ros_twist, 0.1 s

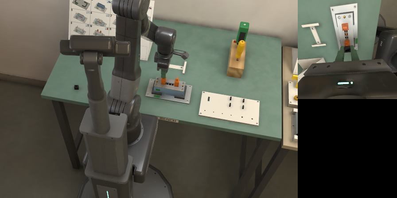R 350 -117 127, 0 -1 -100, -100 2 0, 19. Base. Camera -758 -253 1432, 59 11 -80, 20 -98 2

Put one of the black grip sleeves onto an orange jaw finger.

twist: {linear: {x: -0.001, y: 0.004, z: -0.022}, angular: {x: 0.00, y: 0.00, z: 0.00}}
gripper: {position: 0.000}
cmd_vel: {linear: {x: 0.000, y: 0.000}, angular: {z: 0.00}}
